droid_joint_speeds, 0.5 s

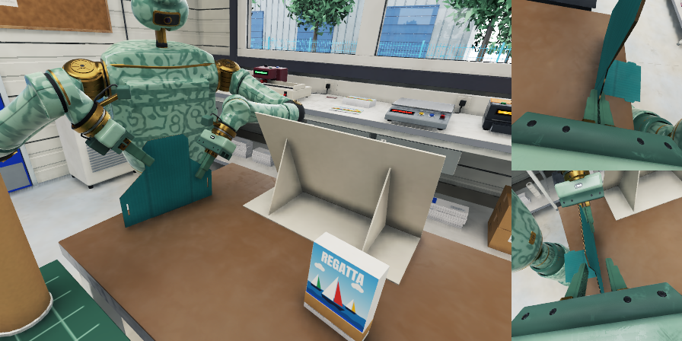R joints 68 47 -39 104 -111 114 -86, 473 -174 176, -11 65 -76, 99 17 0, 33. L joints 76 31 -74 116 94 -73 -159, 440 -31 86, 10 -63 -77, -99 -17 1, 1. Torso joints 273. Base. Camera 1103 -283 429, -75 50 -43, 54 84 3

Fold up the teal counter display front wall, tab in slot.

[-0.76, 0.33, 0.61, 0.05, 0.56, -0.32, -0.56, 0.70, 0.00, 0.00, 0.00, 0.00, 0.00, 0.00, 0.00, 1.00, 0.001, 0.000, 0.000, 0.000]
